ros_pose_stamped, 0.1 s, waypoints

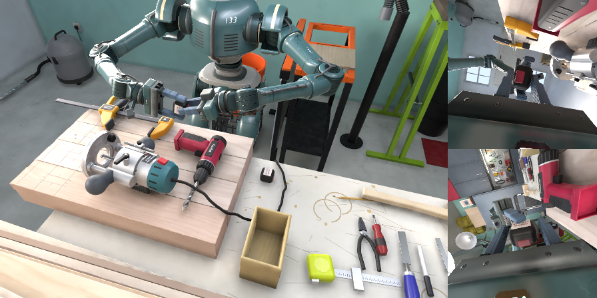R 500 13 239, 0 98 -18, 0 -18 -98, 64. L 494 24 240, 1 -94 -33, 100 1 -1, 36. Camera 1179 374 803, -68 -22 -70, -30 95 -1
right_pose: {position: {x: 0.4997, y: 0.0130, z: 0.2386}, orientation: {x: -0.768, y: 0.001, z: -0.002, w: 0.641}}
right_gripper: {position: 0.0636}
left_pose: {position: {x: 0.4939, y: 0.0239, z: 0.2404}, orientation: {x: 0.572, y: 0.582, z: -0.409, w: 0.408}}
left_gripper: {position: 0.0356}

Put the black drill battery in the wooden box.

right_pose: {position: {x: 0.4993, y: -0.0034, z: 0.2416}, orientation: {x: -0.768, y: 0.003, z: -0.002, w: 0.640}}
left_pose: {position: {x: 0.4963, y: 0.0492, z: 0.2483}, orientation: {x: 0.572, y: 0.583, z: -0.409, w: 0.407}}
left_gripper: {position: 0.0001}
